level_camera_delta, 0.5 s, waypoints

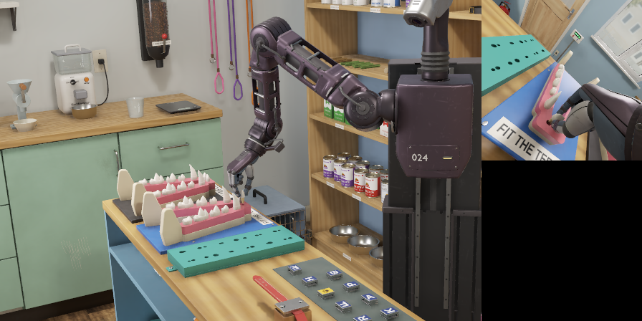R -30 623 1880, 0 100 0, -91 0 -42, 2, tips 13 29 104, 13 50 106, 6 37 57, -8 34 51, -18 33 46. Base. Camera 712, -1 27 96, 100 5 0

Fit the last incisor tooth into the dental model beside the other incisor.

R500520500500500500498t501504499i501494498m500500501r500500500l500500500 B500500500
